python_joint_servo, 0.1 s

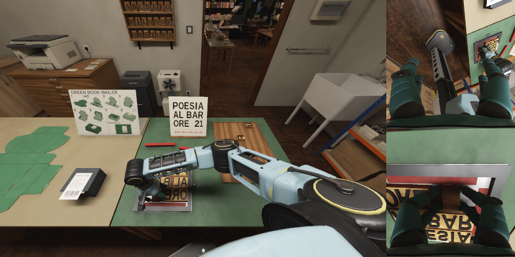R joints 57 6 -87 83 59 -90 12, 385 33 29, -4 -8 -100, 42 90 -9, 37, tips 18 -27 131, 19 27 131, -19 27 131, -19 -27 131. L joints 95 119 -71 117 -57 109 -36, 245 432 350, 0 -39 -92, 72 -64 27, 112, tips 19 66 131, 19 -66 131, -19 -66 131, -19 66 131. Torso joints 800. Base. Camera 126 -34 654, 65 -30 -70, -42 -91 0
right.servo_j([0.994, 0.109, -1.519, 1.446, 1.022, -1.578, 0.207])
right.gripper.move(0.037)
right.move_thumb(0.018, -0.027, 0.131)
right.move_index(0.019, 0.027, 0.131)
right.move_middle(-0.019, 0.027, 0.131)
right.move_ring(-0.019, -0.027, 0.131)
left.servo_j([1.650, 2.072, -1.242, 2.049, -0.990, 1.910, -0.620])
left.gripper.move(0.112)
left.move_thumb(0.019, 0.066, 0.131)
left.move_index(0.019, -0.066, 0.131)
left.move_middle(-0.019, -0.066, 0.131)
left.move_ring(-0.019, 0.066, 0.131)
torso.move(0.800)
base.move(0.000, 0.000, 0.000)

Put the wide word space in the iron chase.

right.servo_j([1.040, -0.104, -1.544, 1.138, 1.101, -1.762, 0.135])
right.gripper.move(0.046)
right.move_thumb(0.018, -0.031, 0.131)
right.move_index(0.019, 0.031, 0.131)
right.move_middle(-0.019, 0.030, 0.131)
right.move_ring(-0.019, -0.030, 0.131)
